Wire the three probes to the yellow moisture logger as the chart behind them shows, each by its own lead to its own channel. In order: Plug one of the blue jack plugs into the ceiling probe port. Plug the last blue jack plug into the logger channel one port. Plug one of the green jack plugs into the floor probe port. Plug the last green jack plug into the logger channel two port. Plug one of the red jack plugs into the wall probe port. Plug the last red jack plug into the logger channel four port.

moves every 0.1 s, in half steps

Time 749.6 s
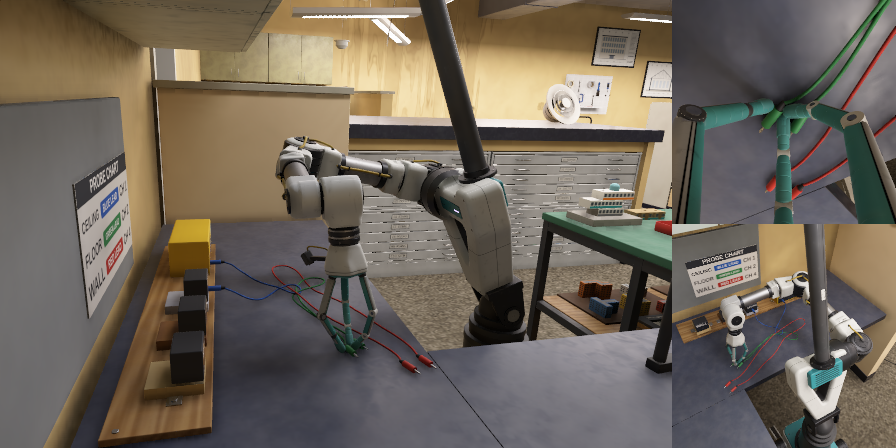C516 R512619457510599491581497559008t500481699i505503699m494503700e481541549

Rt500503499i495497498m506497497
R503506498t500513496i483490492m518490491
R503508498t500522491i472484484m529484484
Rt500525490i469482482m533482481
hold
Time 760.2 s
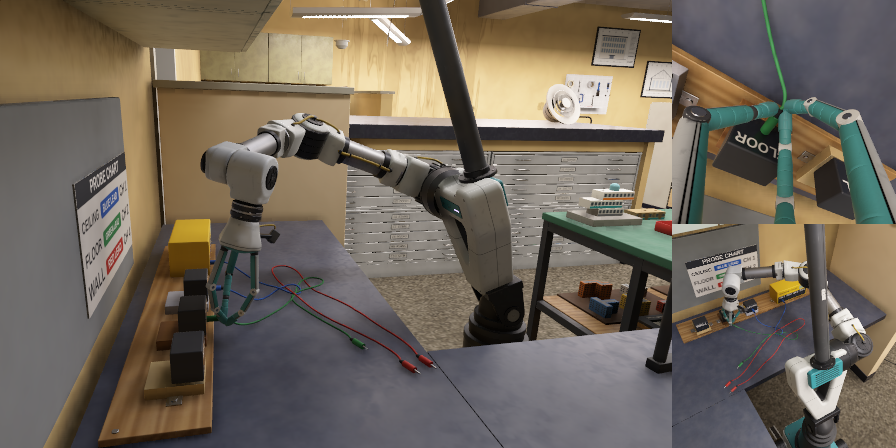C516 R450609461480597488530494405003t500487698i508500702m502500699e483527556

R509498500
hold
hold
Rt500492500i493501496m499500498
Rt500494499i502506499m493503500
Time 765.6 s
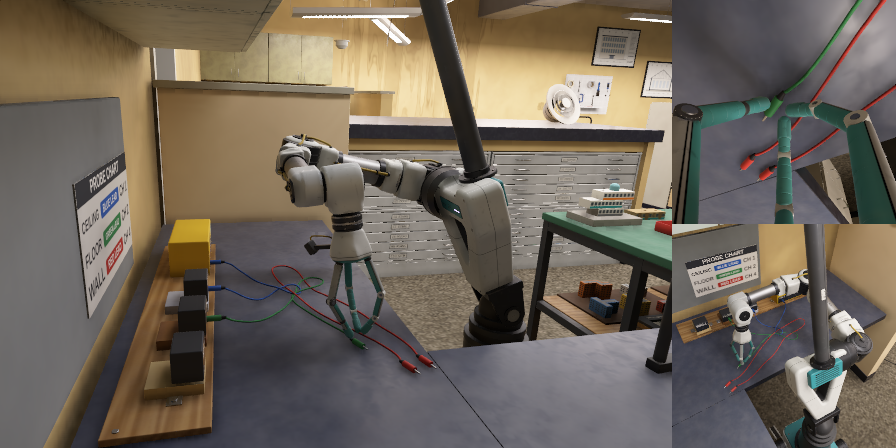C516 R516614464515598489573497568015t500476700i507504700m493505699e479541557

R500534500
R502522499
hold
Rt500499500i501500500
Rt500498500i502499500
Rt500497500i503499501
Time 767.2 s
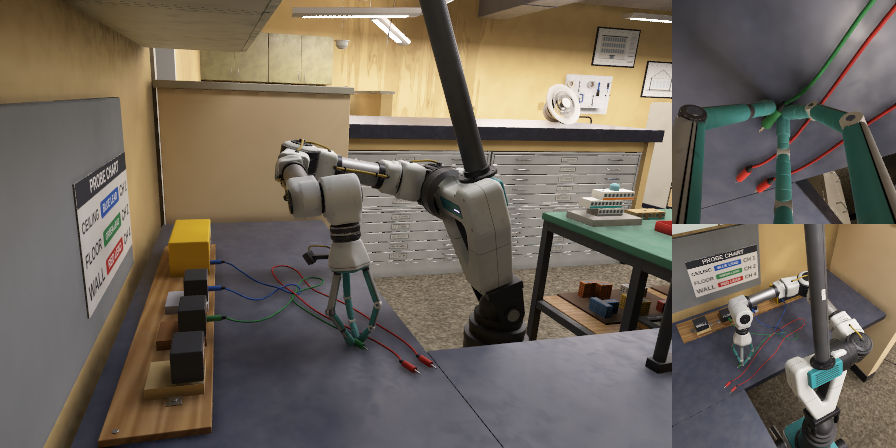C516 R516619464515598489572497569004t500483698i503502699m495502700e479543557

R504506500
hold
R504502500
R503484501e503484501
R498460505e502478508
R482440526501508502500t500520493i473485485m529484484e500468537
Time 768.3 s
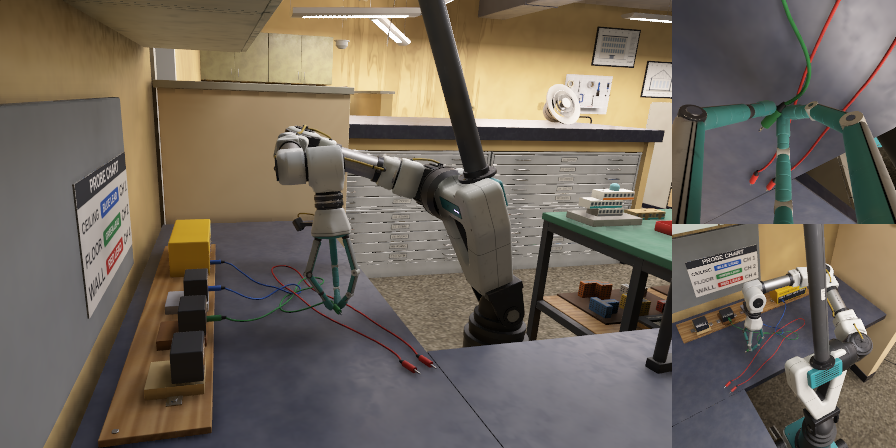C516 R504607481511598485588497547004t500483698i503502699m495502700e479536576

R447492577502544499500
R447492577503544501500
R445492578503544501500
R447492577502544499500
R447492577500544500500
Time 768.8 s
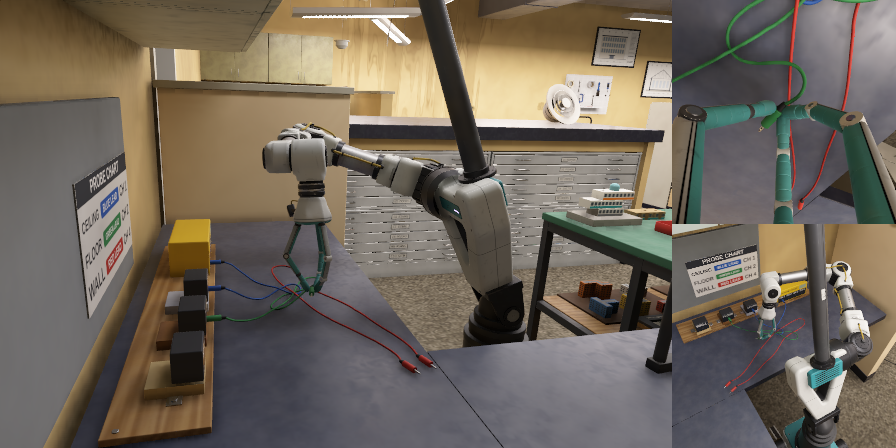C516 R491606499506598483599496514004t500483698i503502699m495502700e482535598

R447492577501544502500e526500588
R447490577503542501500e529498580
R446490576503542501500e530500579
R446492576502544499500e532506578
R446492576500544500500e534508573
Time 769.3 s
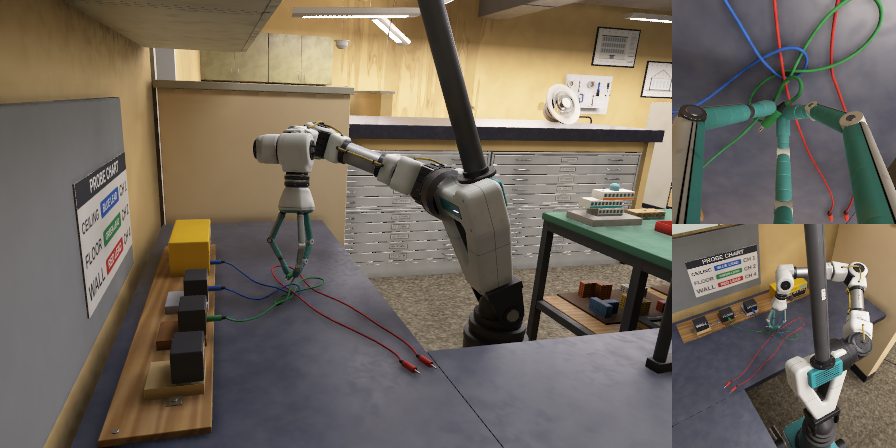C516 R479604517500598482598496480004t500483698i503502699m495502700e488535616

R447490577501544502500e535506567
R447492577503544501500e534506561
R447492577503544501500
R444492577503544501500
R446490576501544502500
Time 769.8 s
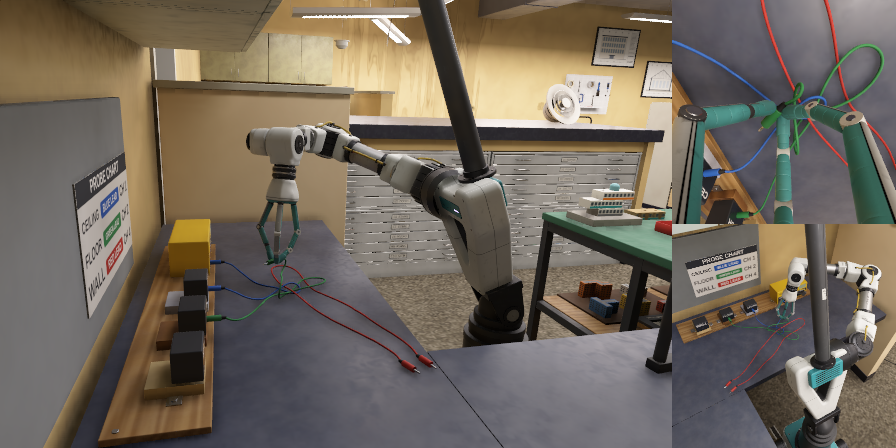C516 R467603533495598483587497451004t500483698i503502699m495502700e497536630

R446492576501544502500
R447492577500544500500
R446490576500544500500
R446490576501542502500e527506533
R445492574501542502500e524504528
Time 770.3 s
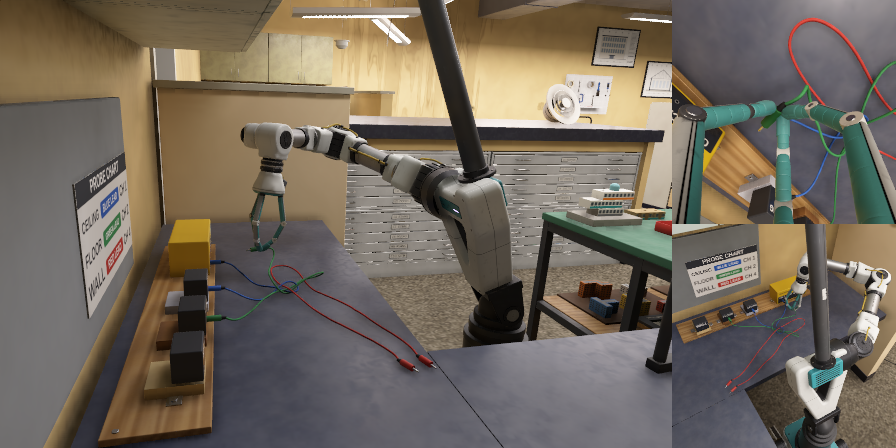C516 R453601553489598486563497423004t500483698i503502699m495502700e504538639

R440498570501544502500e518504520
R435508559500544500500
R424526540503540501500
R418542518503534501500
R427544500501522502500i478487489
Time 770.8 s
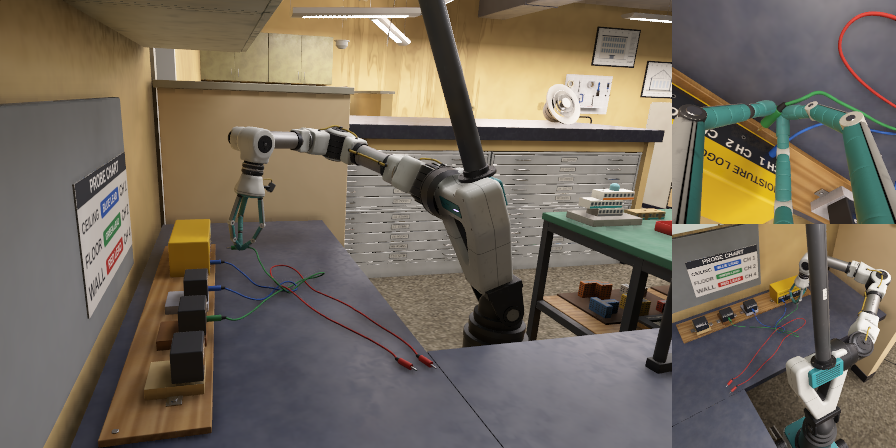C516 R438605563486599490539497408004t500483698i503502699m495501700e504539640

R445536492501512502500
R468520492
hold
hold
hold
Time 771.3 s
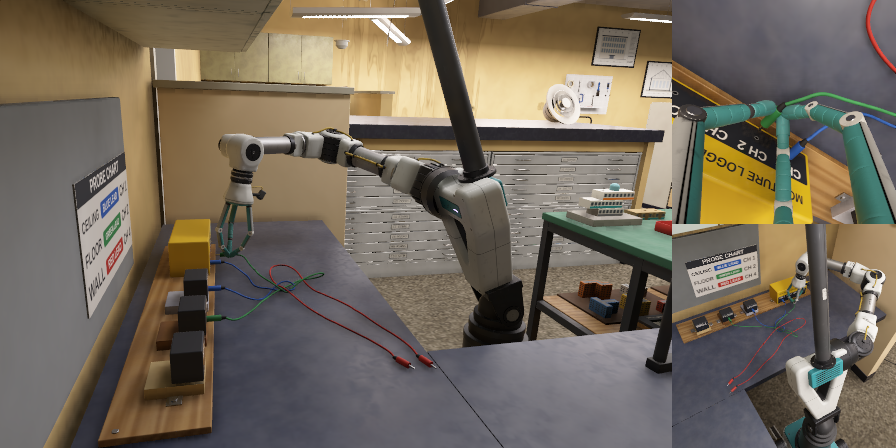C516 R430611563485598492534497406004t500483698i503502699m495501700e500541636

hold
R502498499498500501500
R501498497498498501500
R497500495498492505500
R491502491498486508500
R489502492
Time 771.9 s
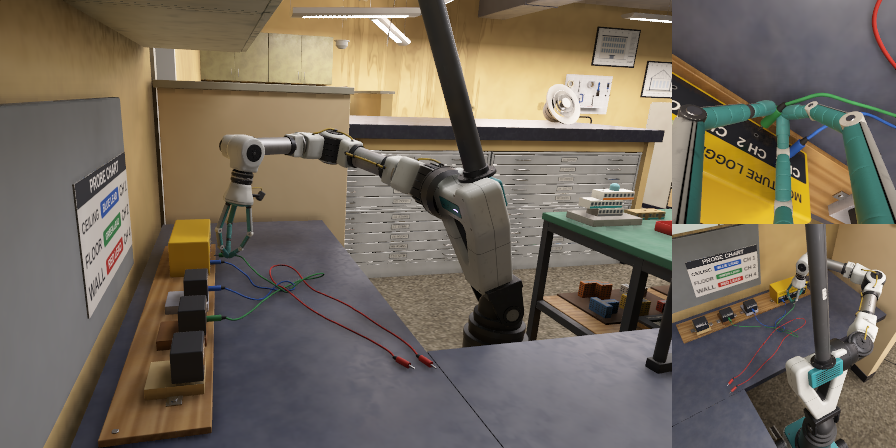C516 R430611562483598490537497407004t500483698i503502699m495501700e500542637

R492500493
R494498494501498502500
R495496496
R495496498
R495498498
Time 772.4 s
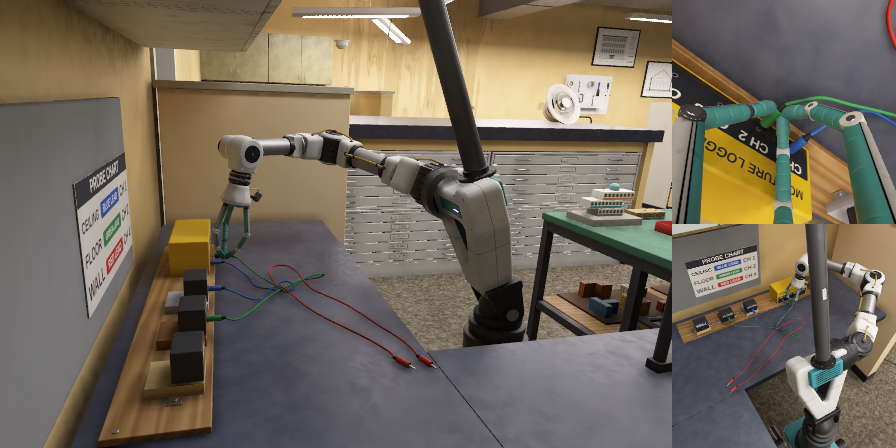C516 R427611561481598489540498409004t500483698i503502699m495501700e500542636

hold
Rt500517495i477486488m526486487
Rt500519493i473484485m529484484
Rt500522492i470483483m532483482
Rt500523491i469482482m533482480
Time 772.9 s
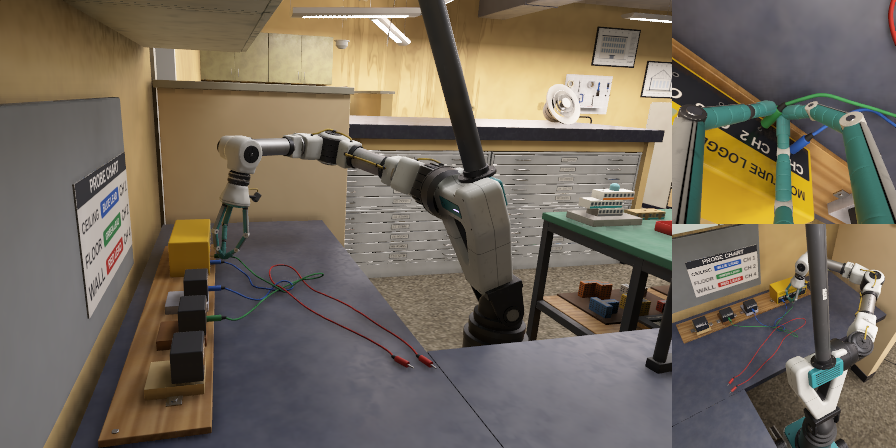C516 R427612561482598489540498409004t500484698i503502699m496502700e499542636

hold
R496496497t500522492
R493494495
R491494496499500503500
R493496495498500505500
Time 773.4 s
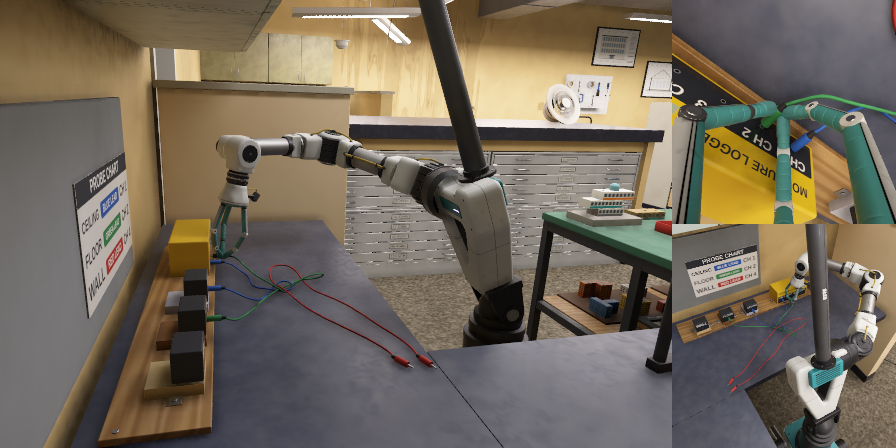C516 R426611561481598489540498409003t500484697i503502699m496502700e499542635

R501498497498500505500e507498508
R506498499498500505500
hold
R504496500499500503500m533482481
Rt500515495i478487488m525487487
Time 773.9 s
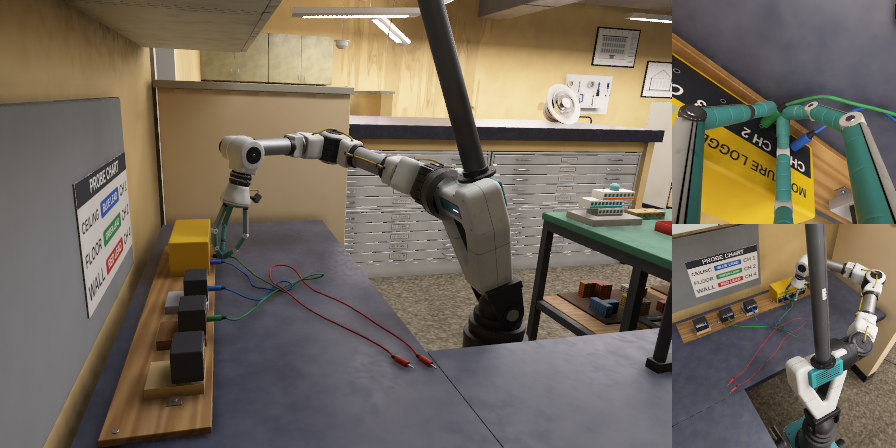C516 R426611561478597488540498408003t500484697i502502699m495502700e500541637

Rt500514496i479487489
hold
Rt500491500i505502501m497503500
Rt500493499
Rt500494498
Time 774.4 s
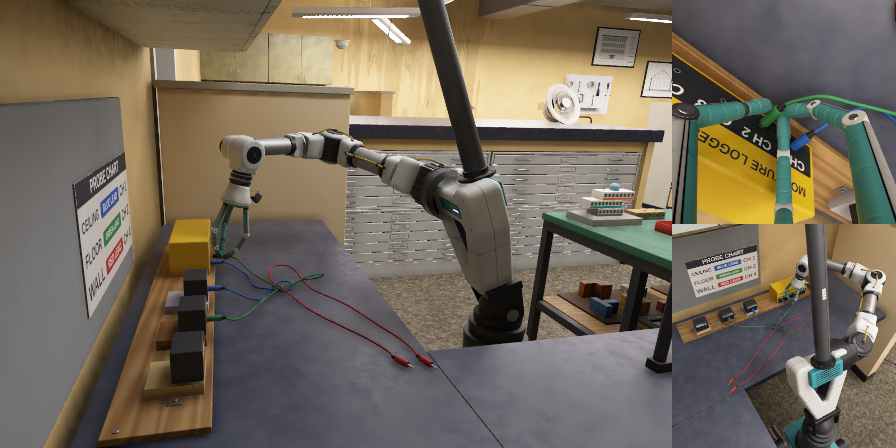C516 R426611561478597488540498409013t500477697i506504699m493504700e500541637

Rt500494500m499501500
Rt500497501
hold
Rt500501501
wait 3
R509500500496512497500t500500501i497499500m503498500
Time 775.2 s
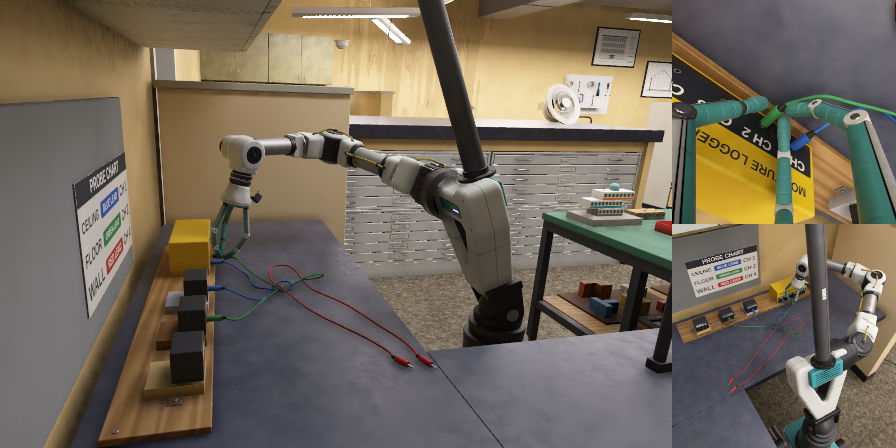C516 R426611561478597488540498409016t500474698i507504700m493504700e500541637

R513500499494522494500t500502501i495497500m505497500
R516502500494520494500t500503501
R513500502t500504501i495497500m506497500
R509500504t500504500i494497499m502500499
Rt500505500
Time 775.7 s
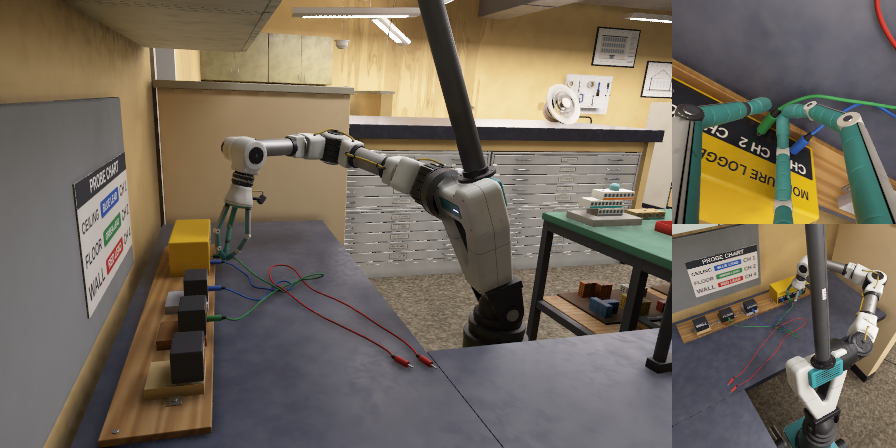C516 R428612561480597487530494405008t500478700i503501701m494502701e501542638

Rt500506500
Rt500505500
R500498500t500505500
Rt500506498i491494496m511495496
R499496498t500512496i483490492m519491492
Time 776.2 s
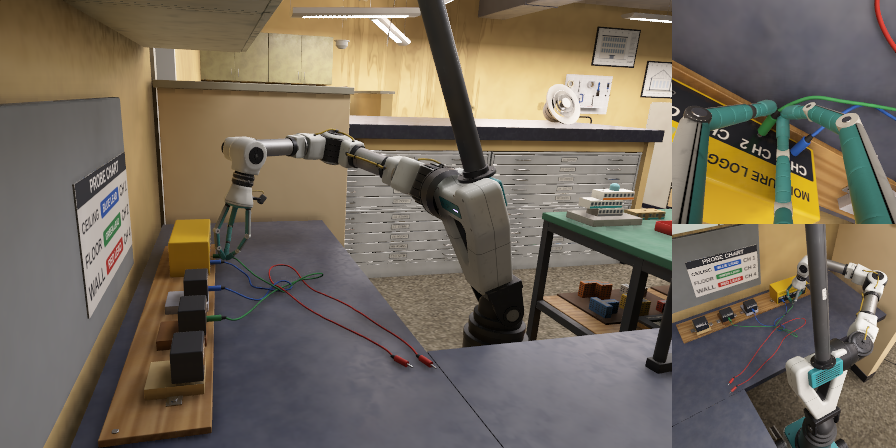C516 R428612562480597487530494405005t500484700i502501700m493503701e501542638

R498496497t500511496
R495496496t500511496i481490491m518491492
R491494496t500514495i478488489m520490490
R485494494t500516494i475487488m523489489
R483492494t500518493i473485485m526487487
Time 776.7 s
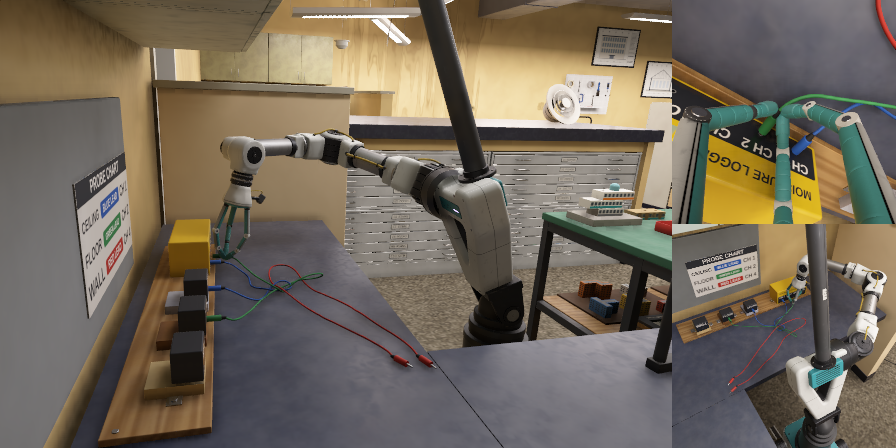C516 R428612561480597487530494405002t500486699i503500700m495501700e501542637

R482494492t500520492i470484483m528485485
R479494491t500522491i467482481m530484483
R479494491
R483496494
hold
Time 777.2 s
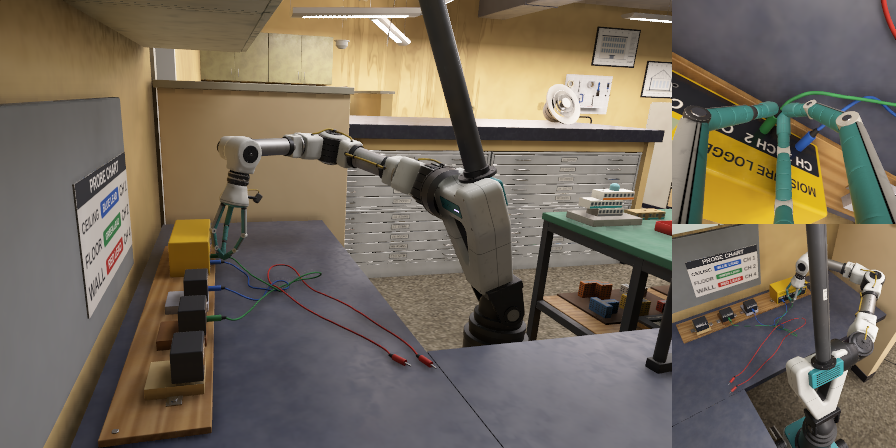C516 R426612561481597488530494405000t500486698i505500701m498501699e499542636

R484496493
Rm525485486
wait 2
R495498496
R501500497
R506502499
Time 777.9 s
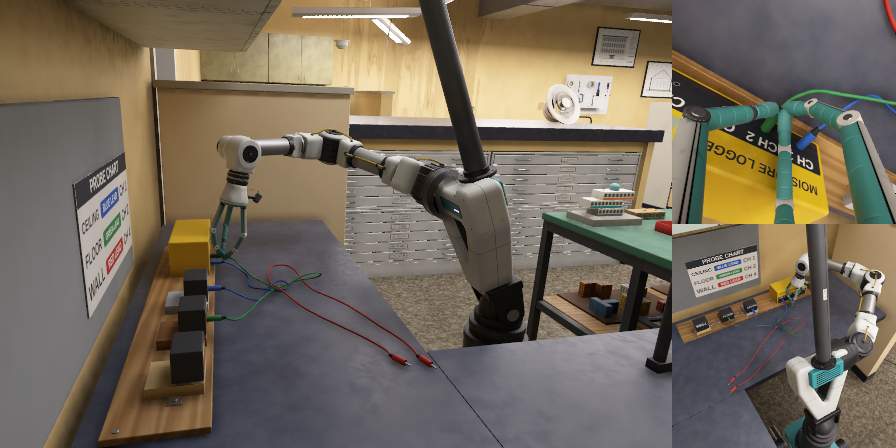C516 R425611561481597488530494405001t500487698i507501702m502500697e499542636

R507502501
R507502501
Ri463482480
hold
hold
Rt500493500i503505499m492504502
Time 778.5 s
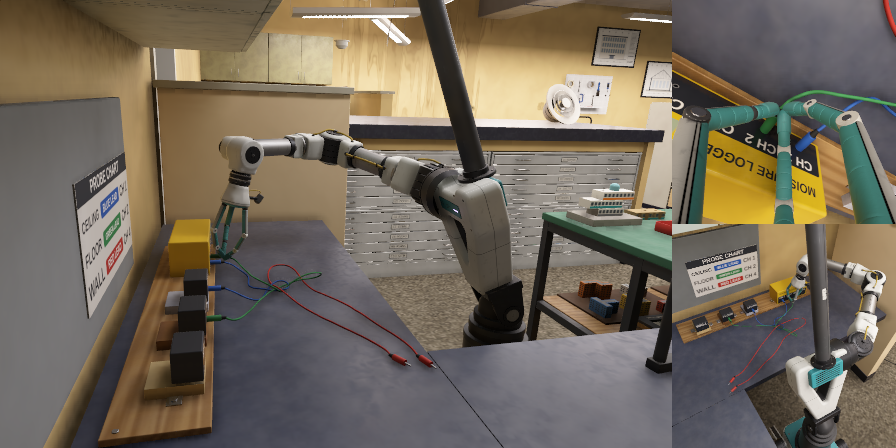C516 R426612561479597487530494405000t500487698i506500702m500500697e500542637

Rt500494499
Rt500495498m493504502
Rt500492500i501500499
Rt500495501m495502502
Rt500498502m494501502
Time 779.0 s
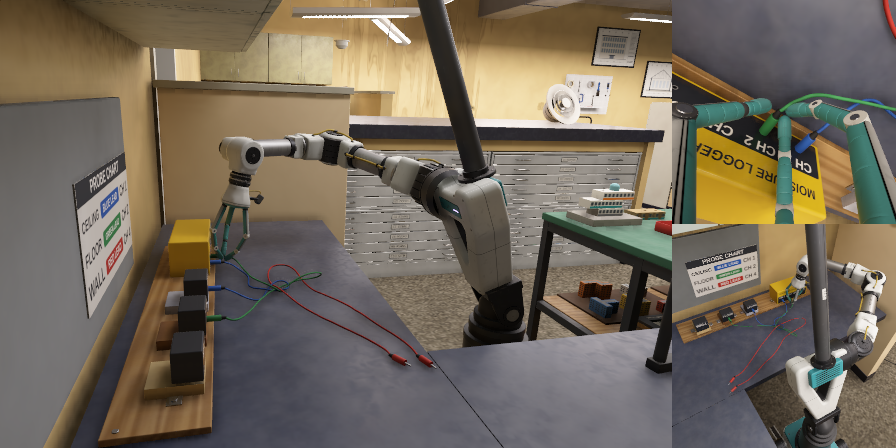C516 R426612561480597487530494405015t500477697i507505700m493505700e501542637

Rm496500501
Rt500500501m501499499
Rt500499501m503499499
Rm503499499
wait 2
R514476501m502499499
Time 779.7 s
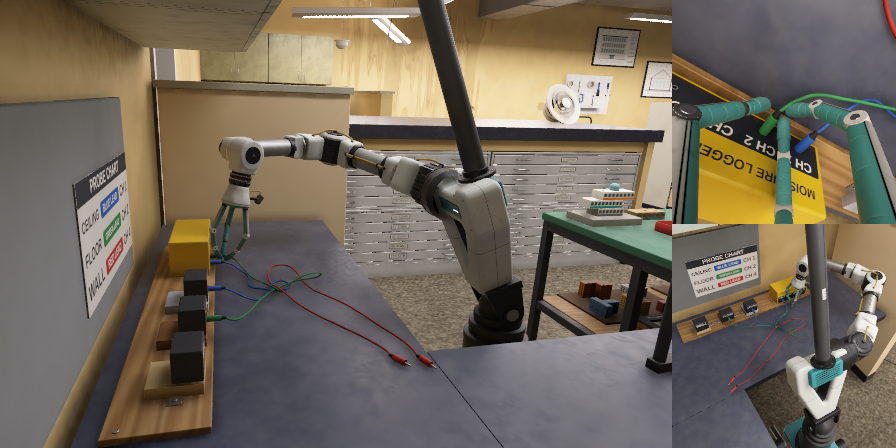C516 R426612561480597487530494405015t500477699i507505700m491505700e501542637

R531454506m503499499
R560438513500492500500
R583438513500484500500t500499500m500501500e540490539
R595454498501472497500e538490536
R596468474503464496500
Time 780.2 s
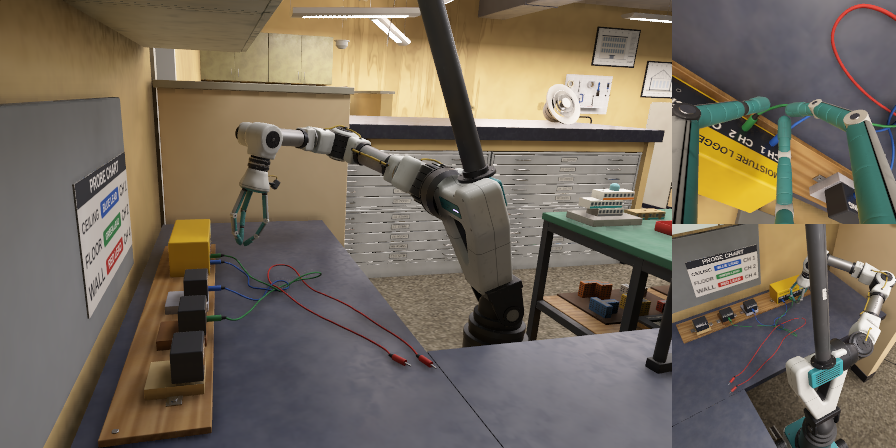C516 R439602563481597486538494408015t500476699i507504700m493505699e508540644

R587484447503458496500
R578496431503456496500
R571502422501456497500
R569504418501458497500
R568504416502458499500
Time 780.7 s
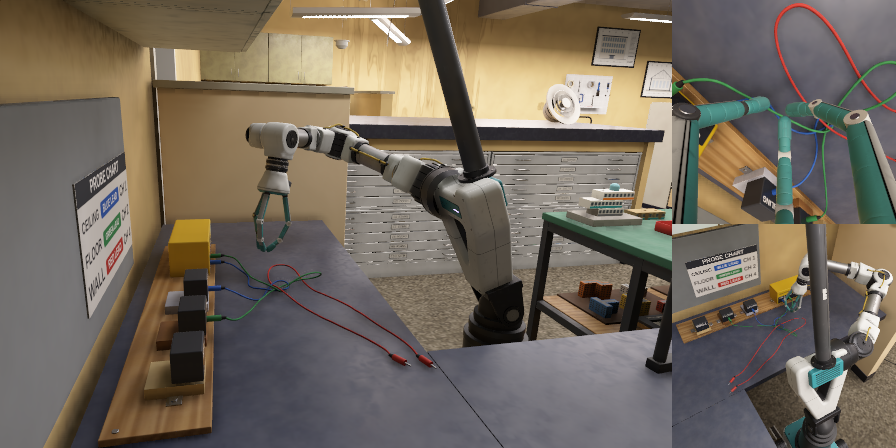C516 R459601546489598482569494427015t500476699i507504700m493505699e505538641

R567504415502456499500e466492459
R567504415502456499500e465488453
R568504416502456499500
R566504417502458499500
R568504416502458499500
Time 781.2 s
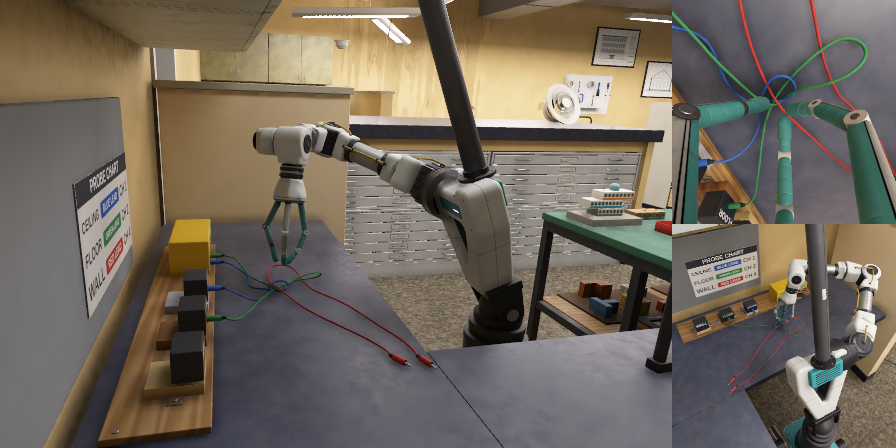C516 R473602528495598481589495454015t500476699i507504700m493505699e496535629

R566506417502458499500
R568504416502456499500
R568504416502456499500e464494426
R568504416502456499500e466492418
R567504415502458499500e468494417
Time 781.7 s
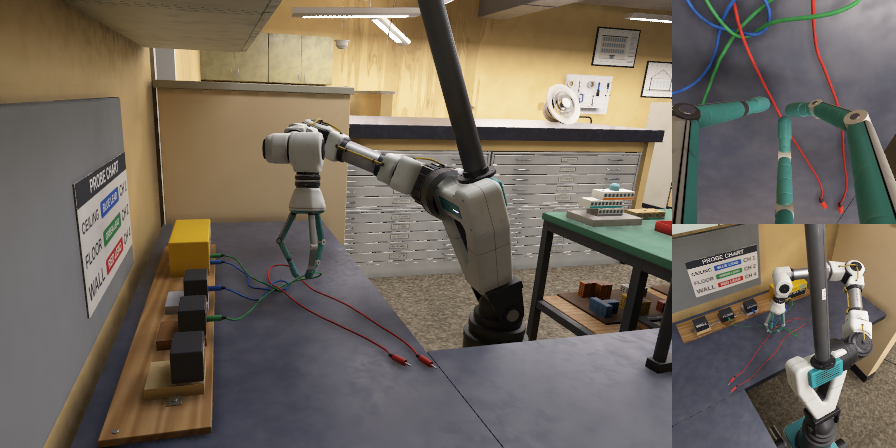C516 R488604509502598483599495487015t500476699i507504700m493505699e487533612

R568504416500458500500e471498415
R568506416500458500500
R568506416501456502500
R567504415503456501500
R567504415501458502500
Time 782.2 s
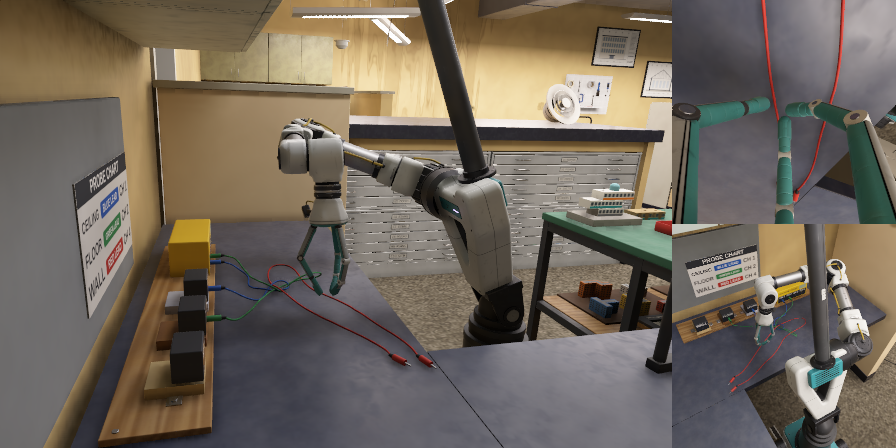C516 R502605492507599486598496517015t500476699i507504700m493505699e481531589

R568504416500458500500
R568506416501458502500
R568506416501458502500
R570506416501456502500
R570506416501456502500
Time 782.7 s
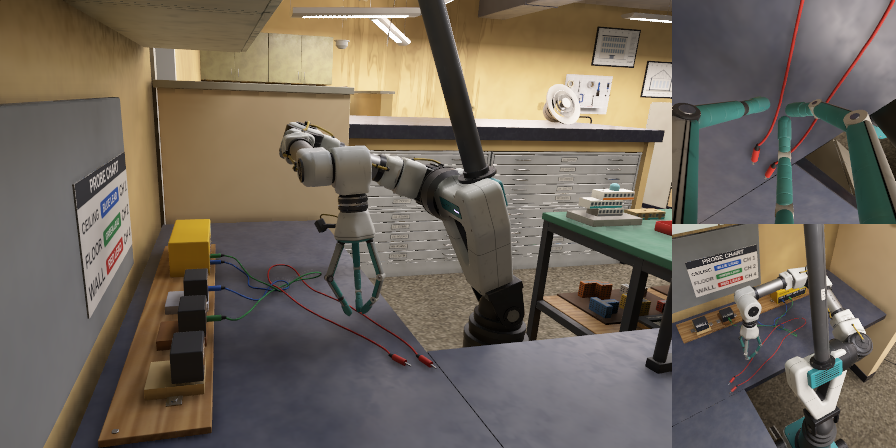C516 R518607471510599490586496551015t500476699i507504700m493505699e480532564

R570508416501458502500e520508393
R570512416501460502500e526510394
R568518416498464501500e529514399
R560522428498474501500
R548524442498484501500
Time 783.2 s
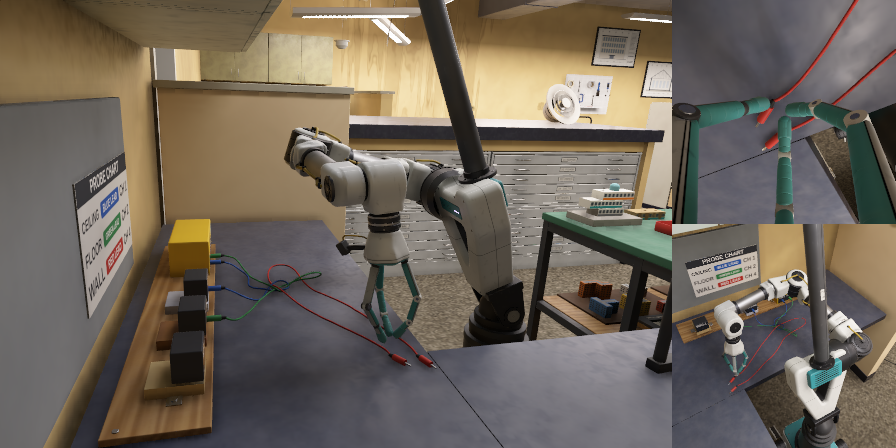C516 R532611453512599494569496573015t500476699i507504700m493505699e486534540

R529514466
R515506485
hold
hold
hold
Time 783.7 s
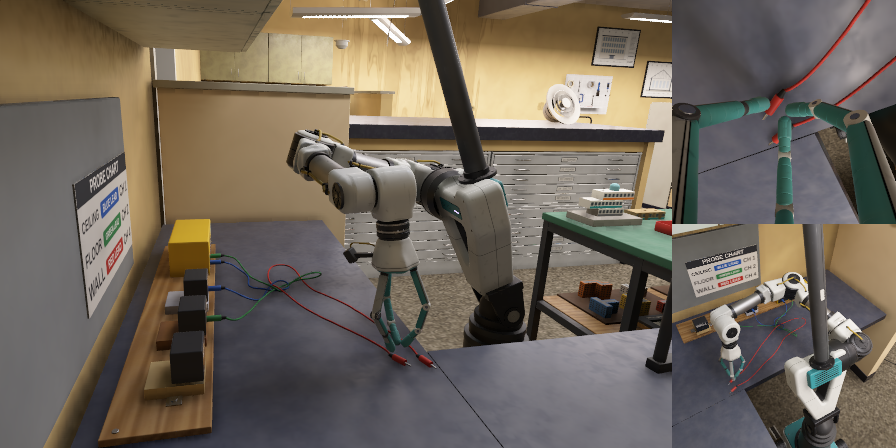C516 R535612450512599494567497574015t500476699i507504700m493505699e488535535

R498514501
R497530502500498500500
R497540502
R498534501
R502522499
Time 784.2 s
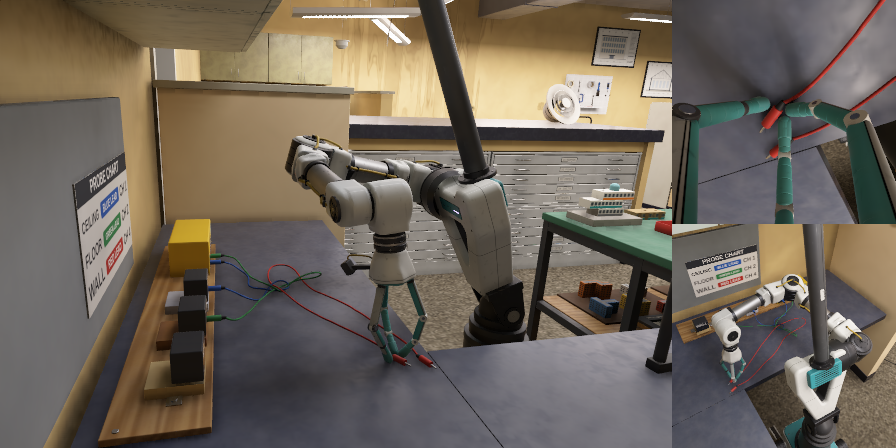C516 R534619450512599494567496574015t500476699i507504699m493505699e487538535

hold
Rt500500501
Ri502501501
Rt500499502i503502501
Rt500502500i499499500m502498500
R503504501t500505500i497497500m503497500
R503502501m503497500
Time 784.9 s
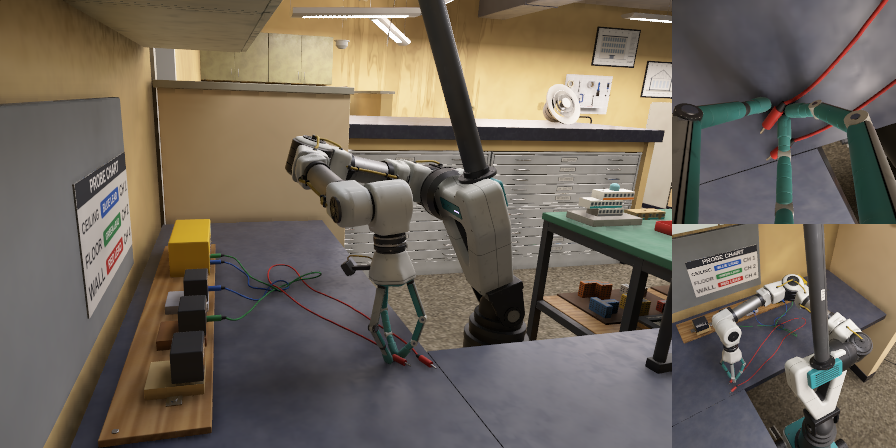C516 R534619450511599493567497574013t500477699i507504699m494504699e487539535

Ri497498500m504498500
R503504501t500500501i497499500
Rt500509497i489494495m512494494
R503506501t500519493i477488488m523487487
Rt500526490i469483482m532482481
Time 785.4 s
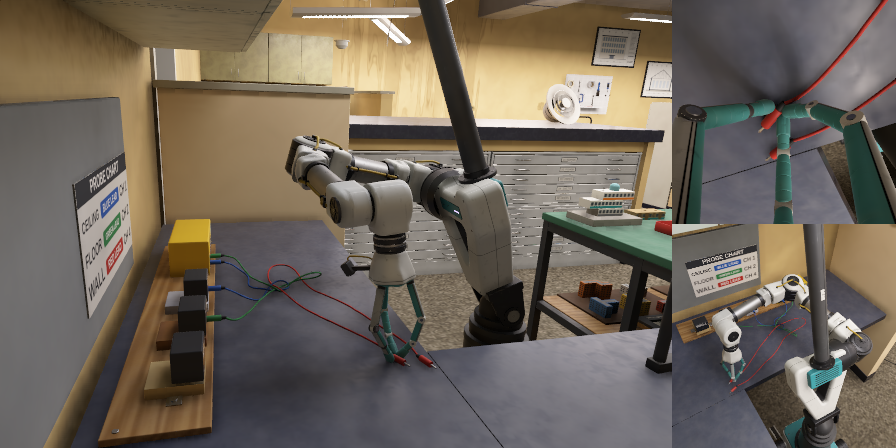C516 R534619450512599494567497574005t500482698i504501699m496502699e487539535

Rt500524491
R504504500m531483482
hold
hold
R503482501
R499460498
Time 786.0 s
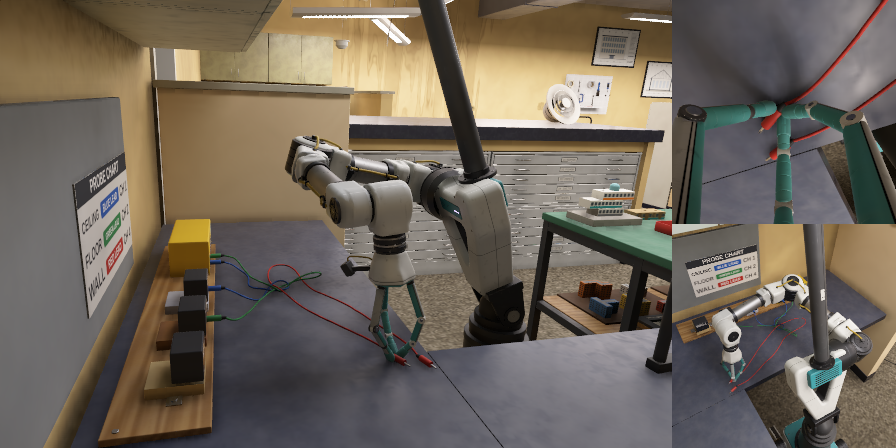C516 R534619451512599494567497574003t500484698i503501698m496502699e487539535

R484444493502512499500t500519494i474486486m527485485
R470444487502526499500t500514496i479489490m522488489
R459458484503538498500
R456472483502542499500
R456484483501544497500t500515495
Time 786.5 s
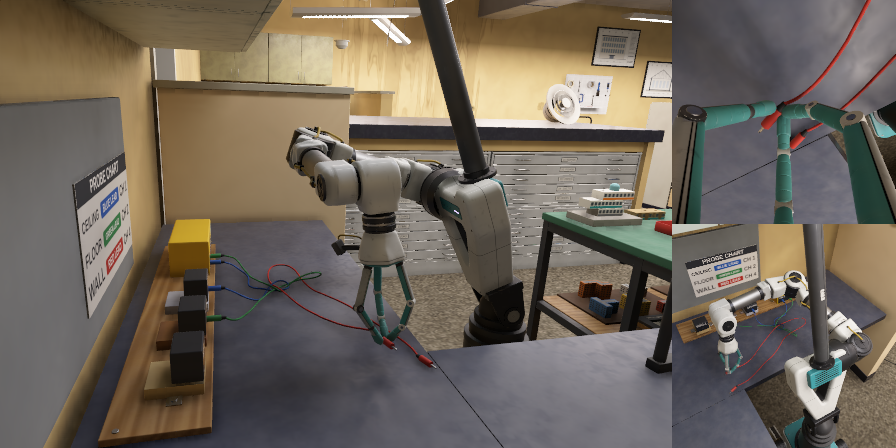C516 R527608448511599493580495560004t500483698i504501699m496502699e488533536

R455492481501544497500
R455494481501544497500
R455496481502544499500i479488489
R455494481502544499500
R455496481501544497500
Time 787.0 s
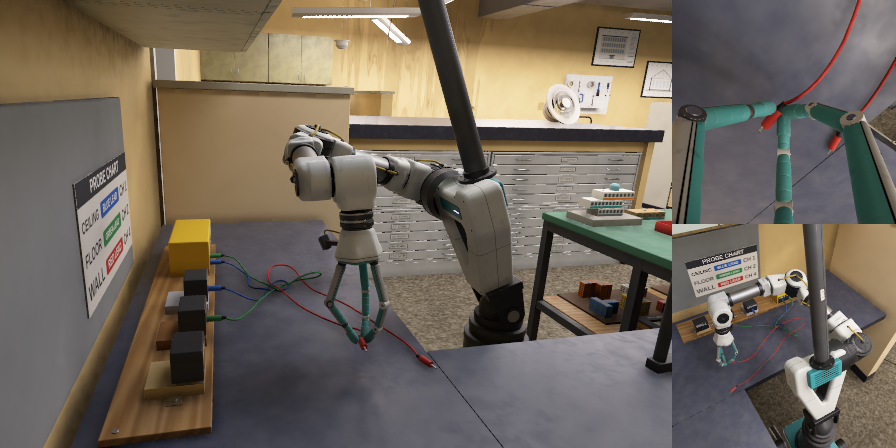C516 R517607444510599490595493529004t500483698i504501699m496502699e488532538

R455496481499544498500
R456496483499544498500
R456494483499544498500
R455496481499544498500
R455496481499542498500
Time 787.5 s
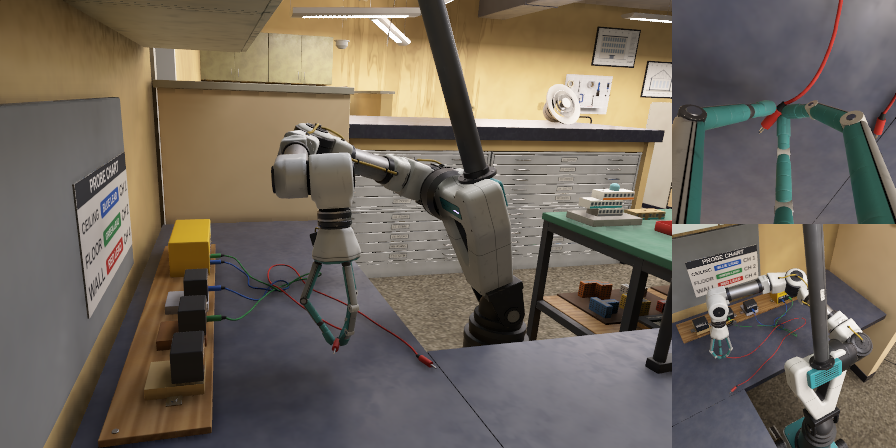C516 R506607440509599487599491495004t500483698i504501699m496502699e487532538

R455496481499542498500
R456496483499544498500
R456496483499544498500
R455496481498544497500
R457494480498544497500
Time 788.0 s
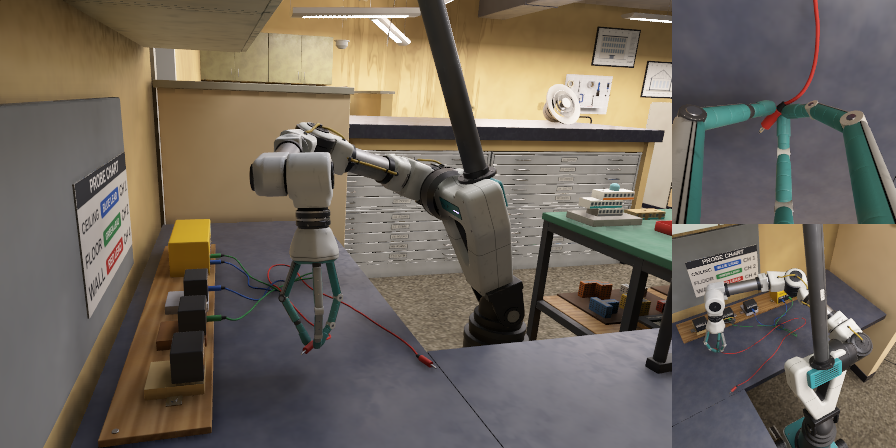C516 R495606436506598484592488462004t500483698i504501699m496502699e488531537

R457494480498544497500
R455496481499544498500
R456496483497544499500
R456496483497544499500
R456496483497544499500
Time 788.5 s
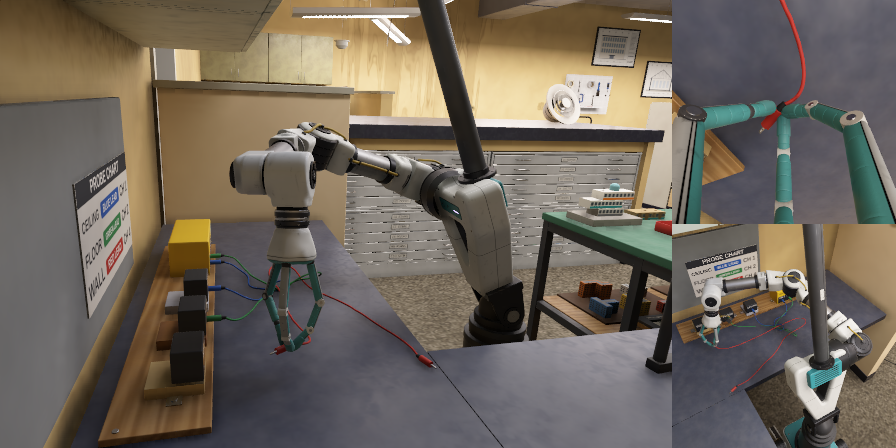C516 R484605432502598481573486434004t500483698i504501699m496502699e489531535

R456498483497544499500
R456500483497542499500
R455500484497544499500
R452500483497544499500
R447504483497542499500
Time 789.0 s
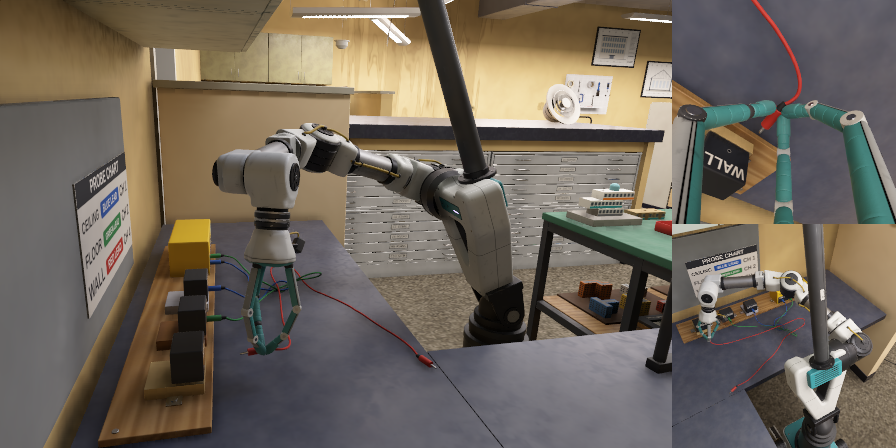C516 R473606428496598479546483413004t500483698i504501699m496502699e491532532

R445506483498530501500
R447506486498516501500
R465504490
hold
R499498498499502503500
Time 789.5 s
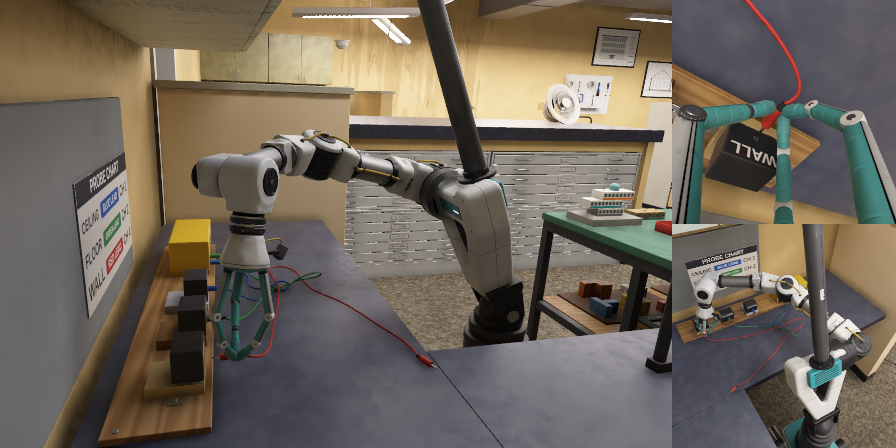C516 R463607426494598479534482408004t500483698i504501699m496502699e492535527

hold
hold
R501498502500500500500
R500498500
R494500497
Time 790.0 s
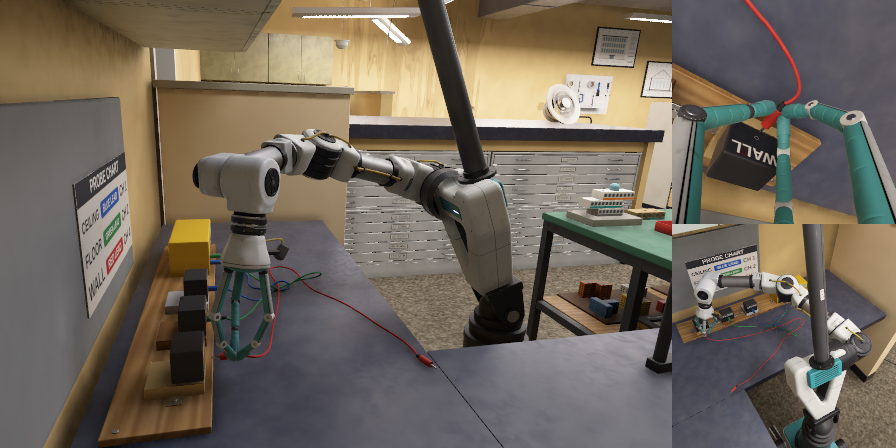C516 R463607426493598479534483407004t500483698i504501699m496502699e492535528

R489502492
R489502492
R493500495
R495498498
R496498500
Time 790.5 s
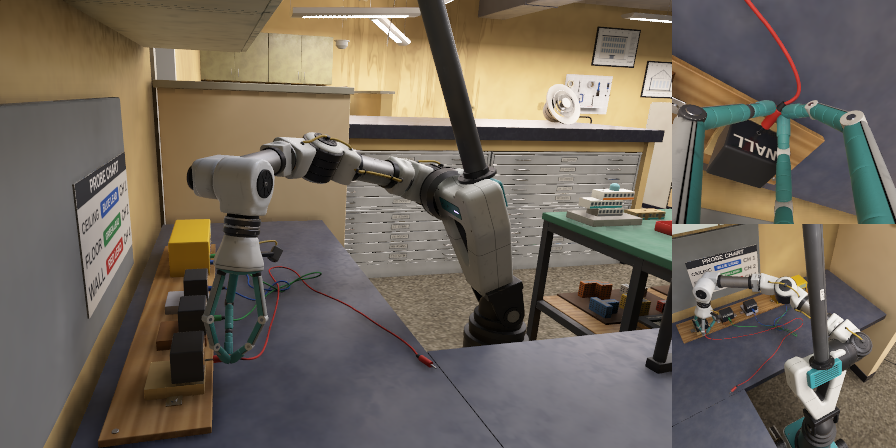C516 R460607424493598479534482407004t500483698i504501699m496502699e493537525

R496498500
R497498499
R497498499
hold
Rt500518494i475487487m525486487
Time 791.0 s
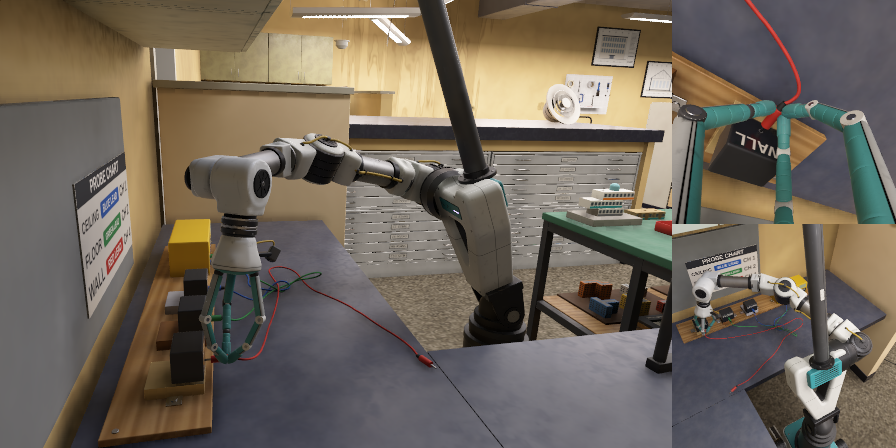C516 R460607424493598479534482407004t500483698i504501699m496502699e493537525

Rt500520493i472485485m528484484
Rt500523492i469483483m531483482
hold
R496498500
R490498499499500503500
R490498499
R492498498500500504500
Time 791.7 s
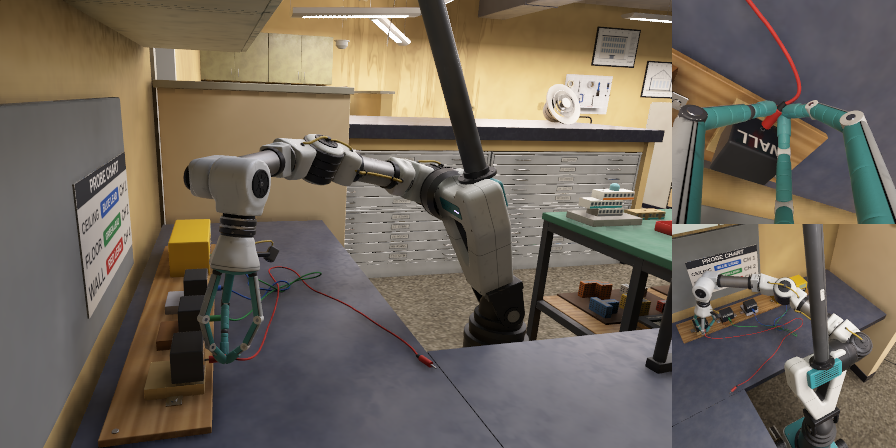C516 R459607424493597479534483408003t500484698i504501699m497502699e493537525

R500498500500500504500
R504498500
R505498502
R504498500499500503500
Rt500515495i478488488m522487488
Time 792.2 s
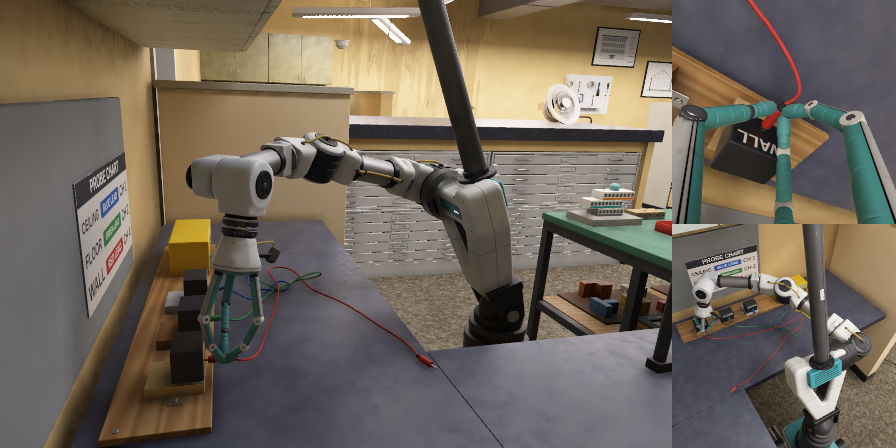C516 R459608424491597479534483407003t500484698i504501699m496502699e493536525

Rt500514495i479489489m522488489
hold
Rt500491500i504503501m496503501
hold
Rt500491500
